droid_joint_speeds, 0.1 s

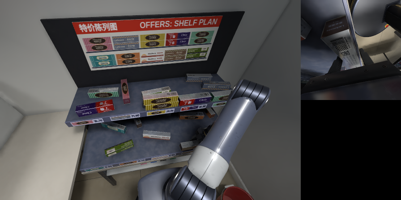R joints 50 66 92 25 49 -161, 328 -211 30, 0 50 -86, -100 0 0, 55. Torso joints 579. Base. Head -10 46. Camera 20 138 840, 69 -12 -72, -17 -99 0

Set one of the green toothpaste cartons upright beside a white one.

[0.03, -0.29, 0.07, -0.10, 0.21, 0.10, 0.50, 0.001, 0.000, 0.000, 0.00, 0.00, 0.00]
